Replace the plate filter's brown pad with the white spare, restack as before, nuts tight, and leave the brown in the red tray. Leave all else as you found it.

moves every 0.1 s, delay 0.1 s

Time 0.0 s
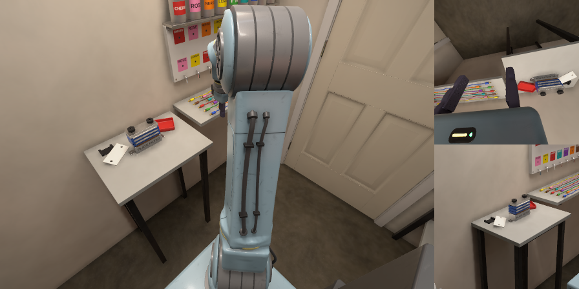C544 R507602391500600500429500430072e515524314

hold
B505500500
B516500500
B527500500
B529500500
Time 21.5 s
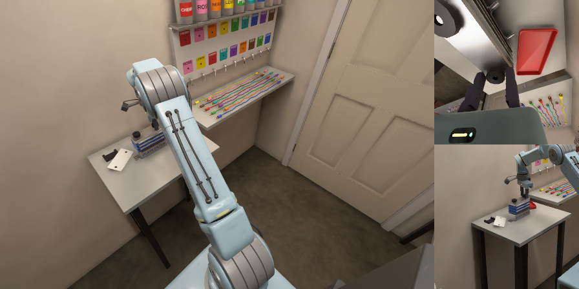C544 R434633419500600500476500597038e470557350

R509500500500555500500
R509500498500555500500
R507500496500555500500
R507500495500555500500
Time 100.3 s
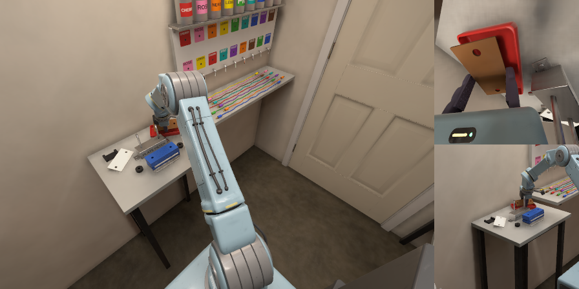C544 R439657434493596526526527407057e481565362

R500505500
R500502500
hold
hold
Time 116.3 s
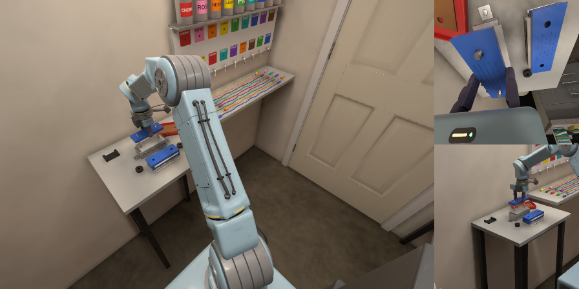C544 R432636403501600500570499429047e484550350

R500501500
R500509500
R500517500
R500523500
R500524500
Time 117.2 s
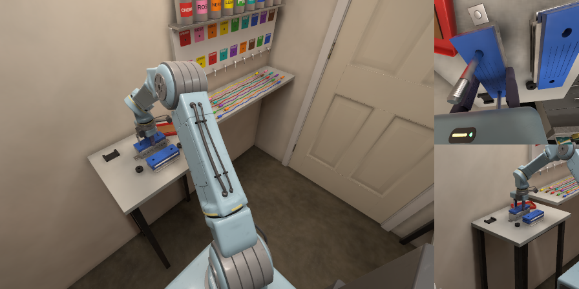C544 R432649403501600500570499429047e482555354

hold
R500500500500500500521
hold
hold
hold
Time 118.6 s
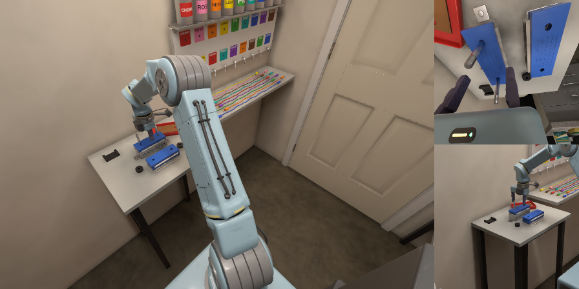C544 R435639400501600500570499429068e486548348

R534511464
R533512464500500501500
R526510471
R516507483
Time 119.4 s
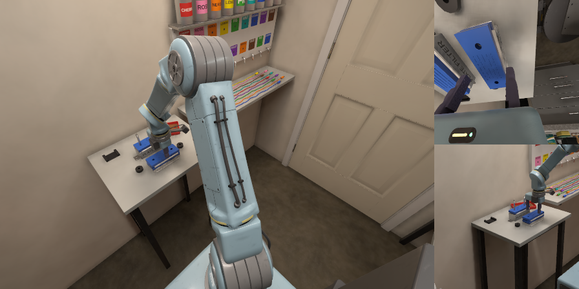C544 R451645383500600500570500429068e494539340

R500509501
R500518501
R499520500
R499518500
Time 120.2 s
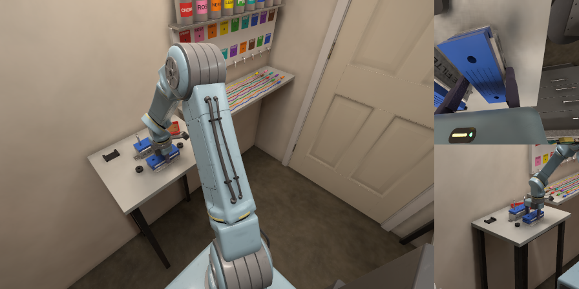C544 R451654384500600500570500429068e491543345

hold
R500500500500500500486
hold
hold
hold
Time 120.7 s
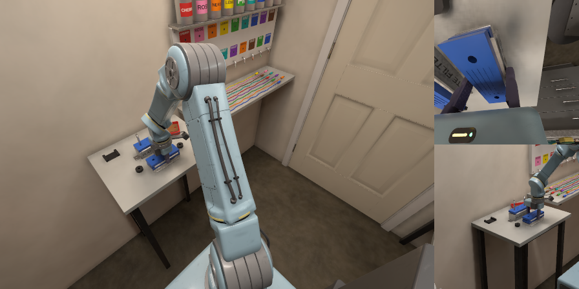C544 R451654384500600500570500429057e491543345

R500495500
R500485500
R497471503500500500496
R494459507
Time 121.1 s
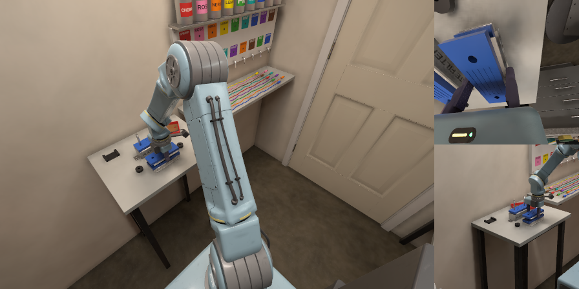C544 R450647385500600500570500429057e493541342

R486455515
R477459524
R471471531
R470482533
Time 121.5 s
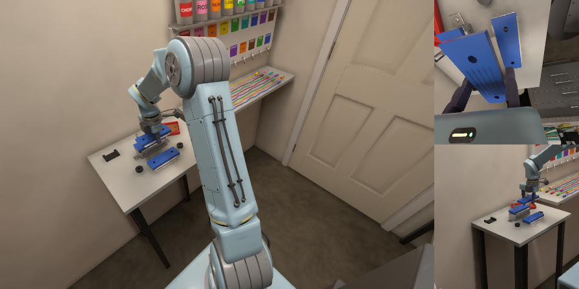C544 R441630394500600500570500429057e491541342

R475494528
R484506517
R492509508
hold
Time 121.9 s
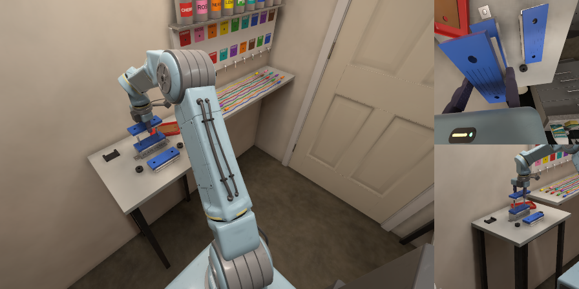C544 R433630402500600499570499429057e486548348

hold
hold
hold
R500503500
R500506500
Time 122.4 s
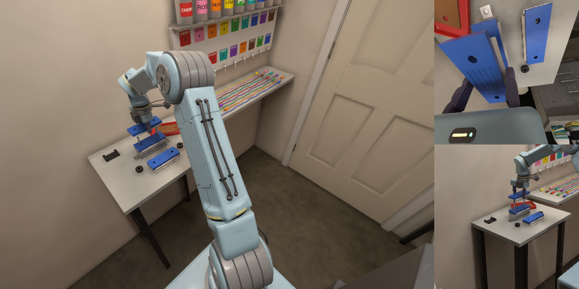C544 R433630402500600500570500429057e486548348

R500508501500500499500
R500508501
R500509500
R500510499
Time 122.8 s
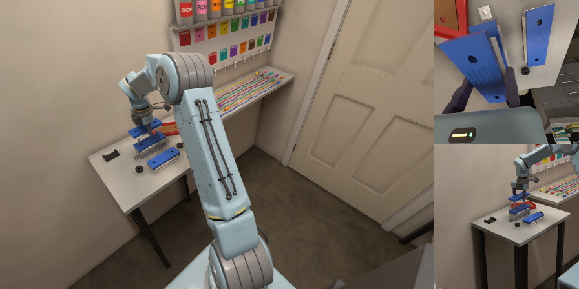C544 R433634403501600500570499429057e485549349

R500510500
R500509500
R501505500
R500502500
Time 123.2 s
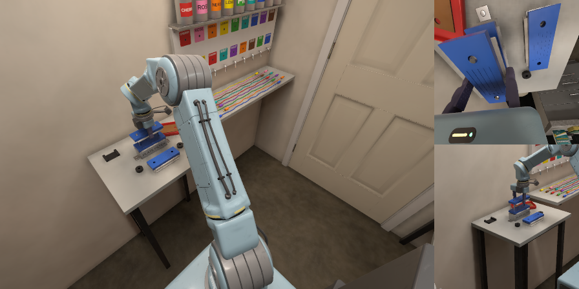C544 R433638402501600500570499429057e484550350

hold
hold
R500511500
R500522500
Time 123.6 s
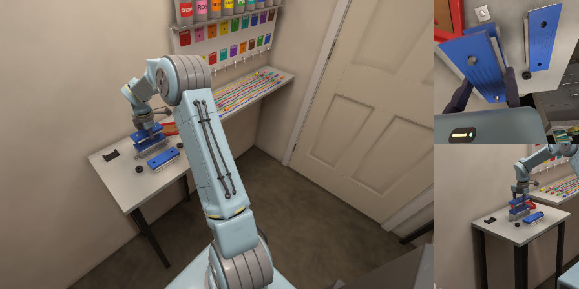C544 R433639403501600500570499429057e484551351

R500523500
R500515500
R500508500
hold
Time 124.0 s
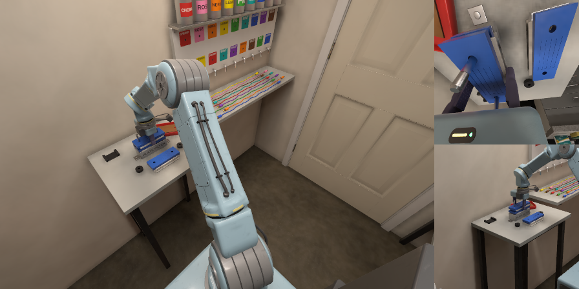C544 R433648403501600500570499429057e483554354

hold
R500500500500500500511
hold
hold
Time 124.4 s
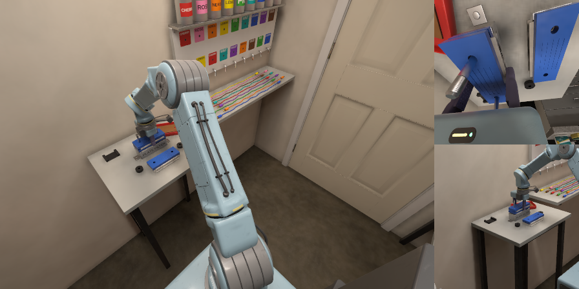C544 R433648403501600500570499429063e483554354

R500500500
hold
R501495499
R502488497
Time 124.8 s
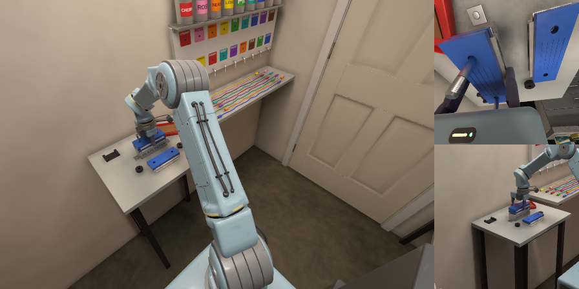C544 R433647402501600500570499429068e483554353

R502480498
R503476498
R509481491
R517489482
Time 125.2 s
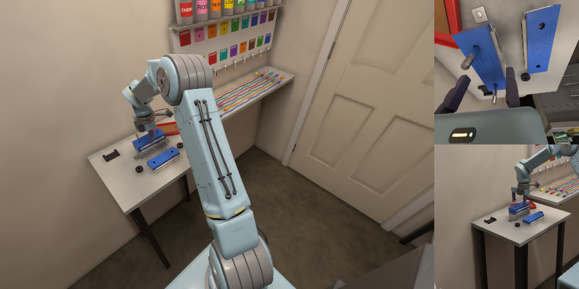C544 R435638400501600500570500429068e486548349

R526495471
R532501464
R530513468500500501500
R523524476
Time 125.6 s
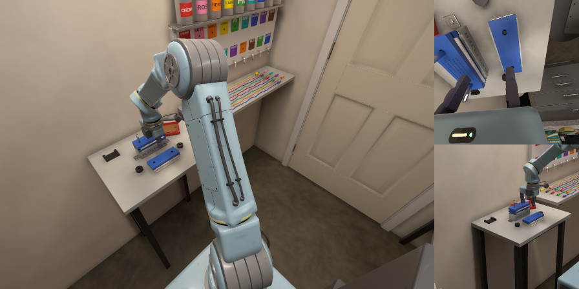C544 R448639387500600500570500429068e494539340

R513527487
R505522495
R501512499
R500504499
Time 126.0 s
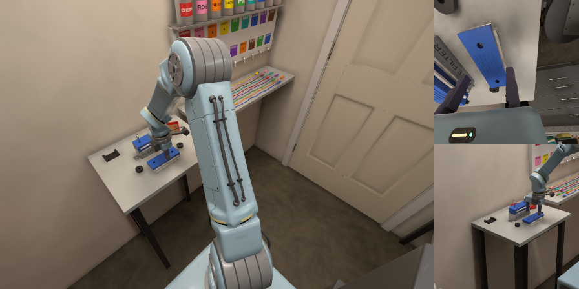C544 R451649383500600500570500429068e494540342

hold
hold
R499509501
R499517501
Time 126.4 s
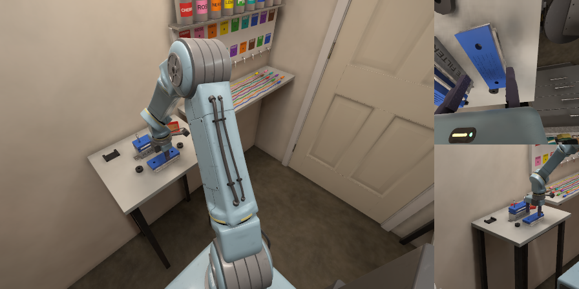C544 R451650384500600500570500429068e493541343

R500521500
R500518499
R499511501
R498505503
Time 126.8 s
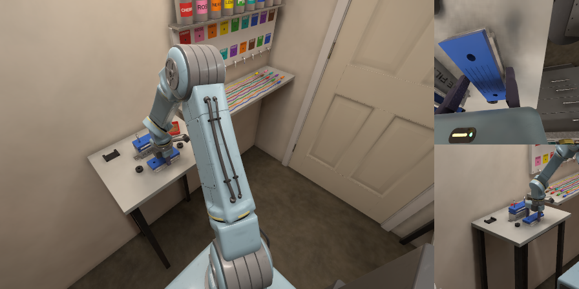C544 R451658383500600500570500429068e491545347

hold
hold
hold
R500500500500500500486
hold
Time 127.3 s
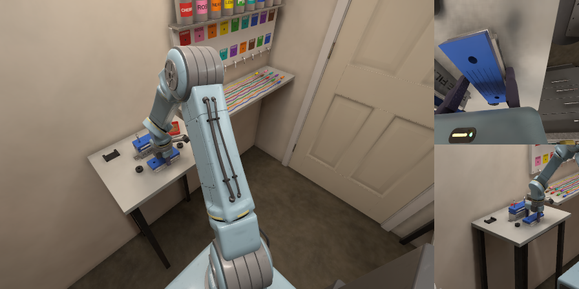C544 R451658384500600500570500429068e490545347

hold
hold
R500494500
R500483500500500500496
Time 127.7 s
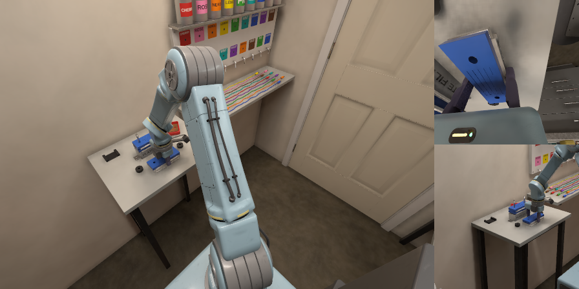C544 R451658384500600500570500429057e491545347

R498468502
R495454505
R489448512
R480452521
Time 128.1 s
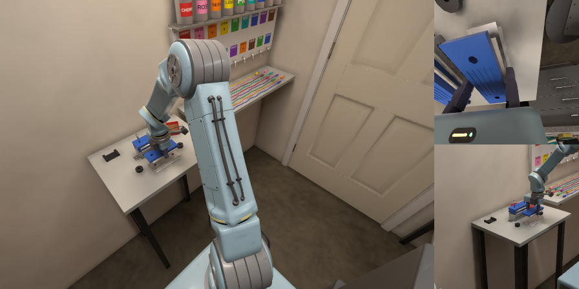C544 R449642386500600500570500429057e494539340

R472464531
R468479535
R471493531
R481506520
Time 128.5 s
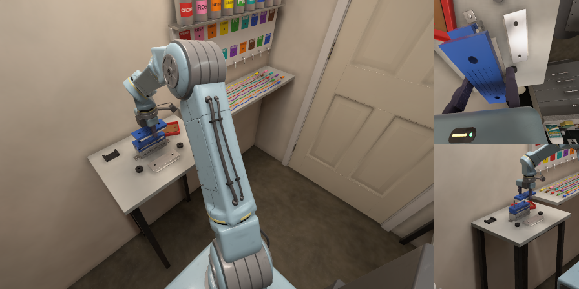C544 R437628399500600500570500429057e488545346

R492509510
R497506504
hold
hold
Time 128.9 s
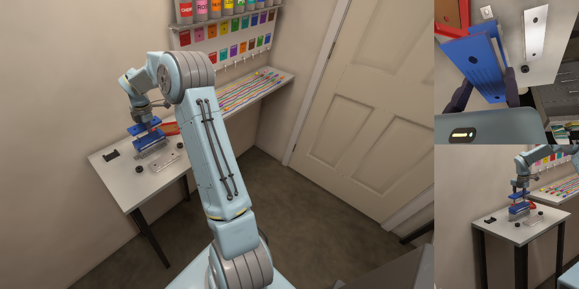C544 R433631403500600500570500429057e486548348

hold
R501503499
R501508499500500499500
R501511500
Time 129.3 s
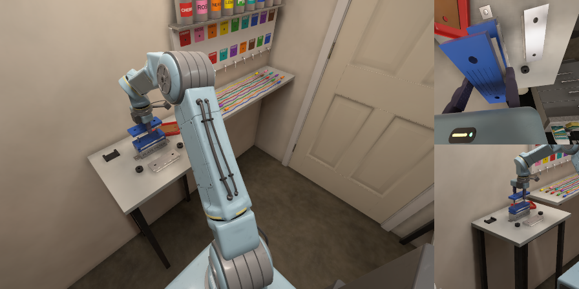C544 R433632402500600500570500429057e485548349

R500512500
R500512500
R500512500
R500508500
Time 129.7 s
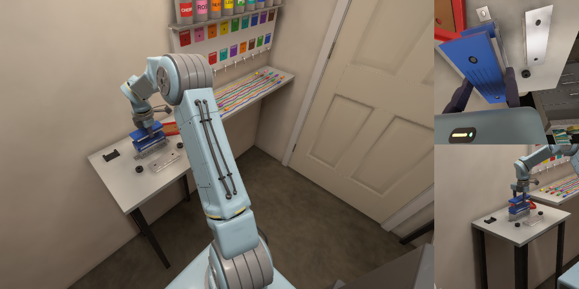C544 R433638402501600500570499429057e485550350

hold
hold
R500506500
R500513500
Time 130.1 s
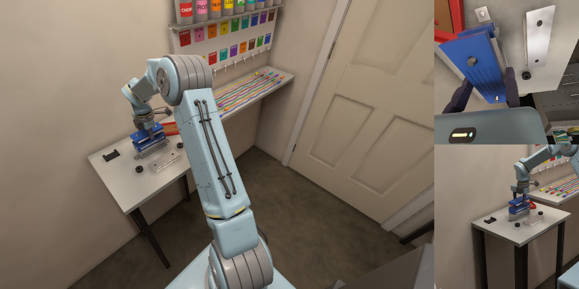C544 R433639403501600500570499429057e484551351

R500513500
R500509500
hold
R500502500
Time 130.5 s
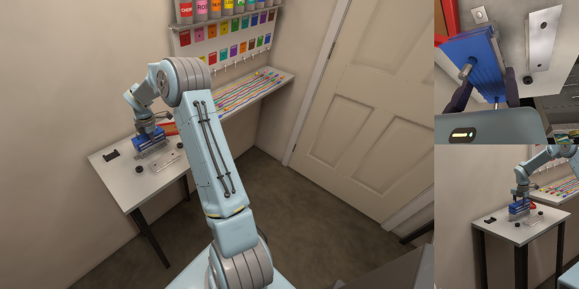C544 R433644402501600500570499429057e484552352

hold
hold
R500500500500500500511
hold
hold
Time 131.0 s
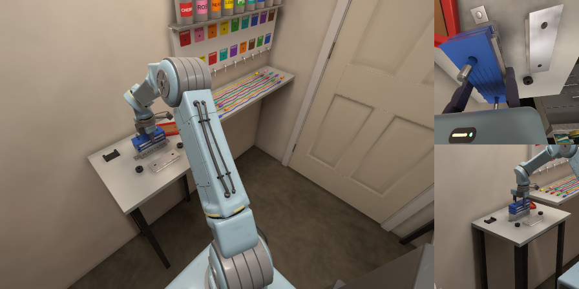C544 R433644402500600500570500429064e484552352

hold
R501496499
R502490498
R503483497
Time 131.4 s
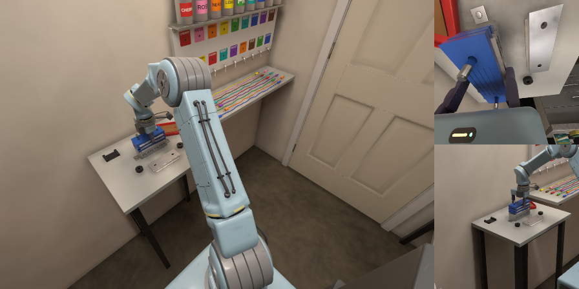C544 R434643402500600500570500429068e485551351

R503478497
R509478490
R521483477
R530491468
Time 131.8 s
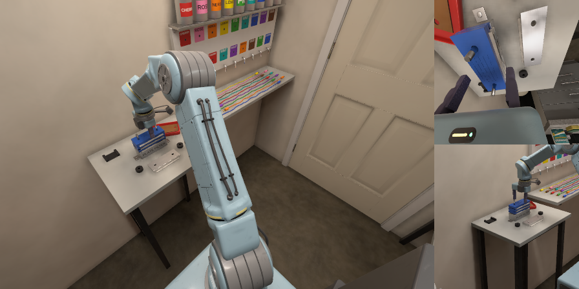C544 R437634399500600500570500429068e489544345

R532500465
R527518471
R518538480
R510545489
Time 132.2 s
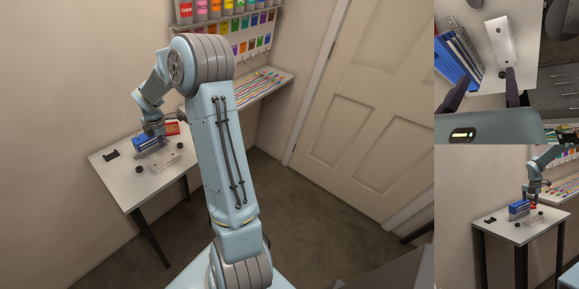C544 R450638386500600500570500429068e495538339

R504536495
R501521498
R500509500
hold
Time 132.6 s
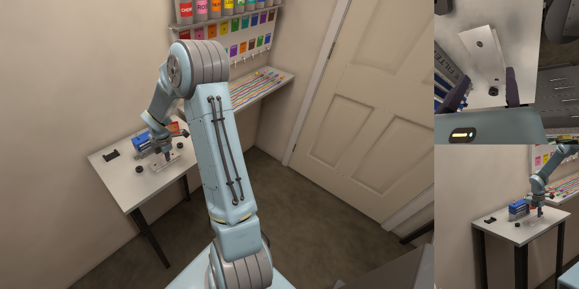C544 R451652383500600500570500429068e493542344

hold
hold
R499509500
R499518500
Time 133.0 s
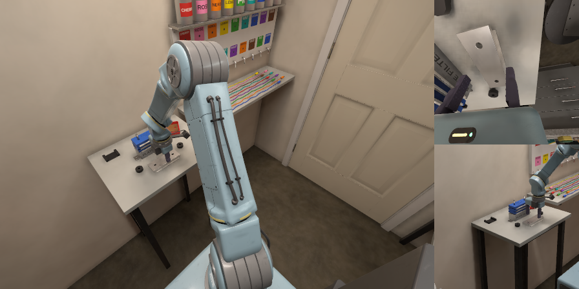C544 R451653384500600500570500429068e492543345

R500521501
R500517501
R499511501
R498505502
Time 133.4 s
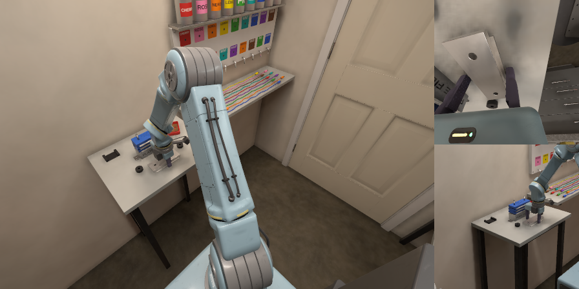C544 R451660384500600500570500429068e490546348

R498502502
R499502501500500500500
hold
hold
R499502501500500500486
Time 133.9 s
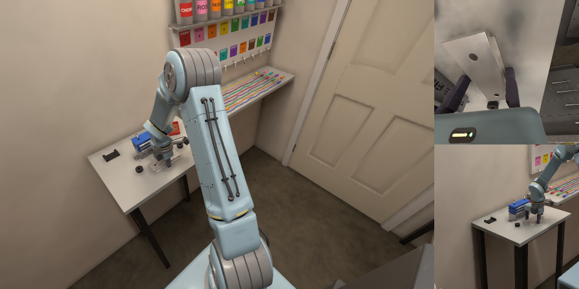C544 R451660384500600500570500429068e489547349

hold
hold
R500502500
R500495500
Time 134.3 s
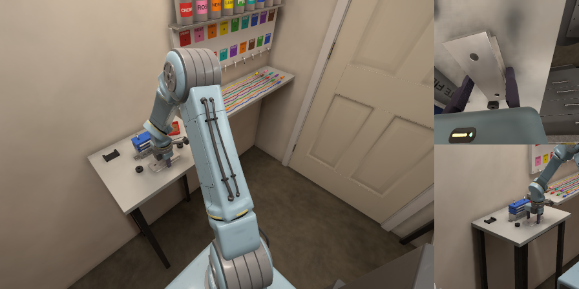C544 R451660384500600500570500429057e489547349

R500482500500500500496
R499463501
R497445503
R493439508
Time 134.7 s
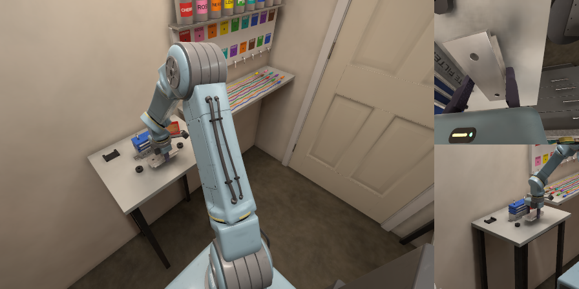C544 R450646385500600500570500429057e494540342

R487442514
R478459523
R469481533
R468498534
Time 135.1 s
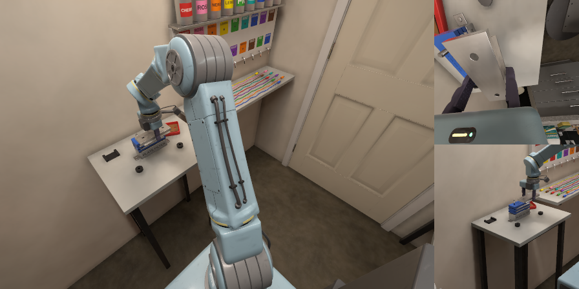C544 R441628394500600500570500429057e492540342

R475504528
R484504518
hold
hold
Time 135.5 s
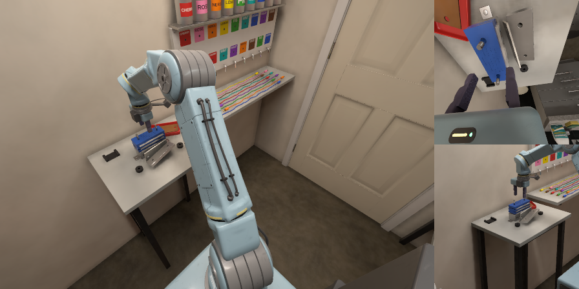C544 R433629402500600500570500429053e486547348

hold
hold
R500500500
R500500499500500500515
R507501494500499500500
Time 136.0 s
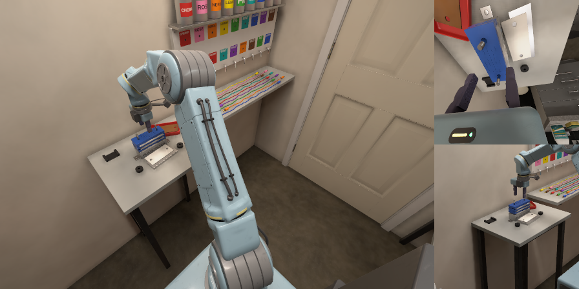C544 R433629402500600500570500429053e486547348

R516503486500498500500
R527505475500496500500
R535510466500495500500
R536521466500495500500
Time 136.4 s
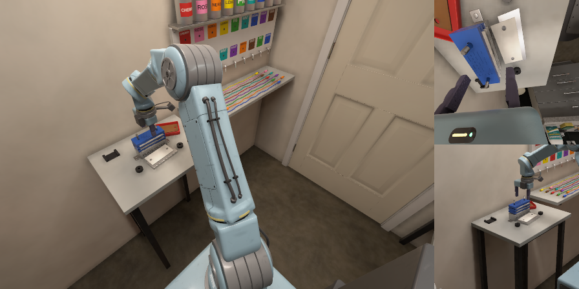C544 R442631394500600500573500432068e494540341

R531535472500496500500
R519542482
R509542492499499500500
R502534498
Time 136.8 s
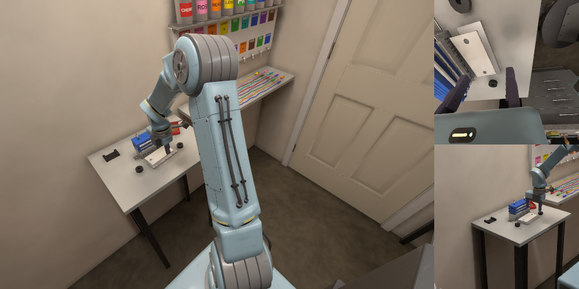C544 R453646384500600500576500435068e495540343

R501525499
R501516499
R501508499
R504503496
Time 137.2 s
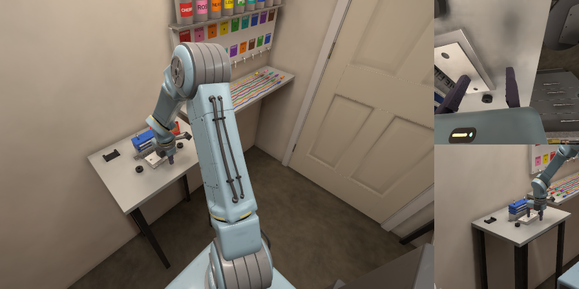C544 R454656384500600500577500436068e494544347

R508502492
R510501491
R510500492
R506494495
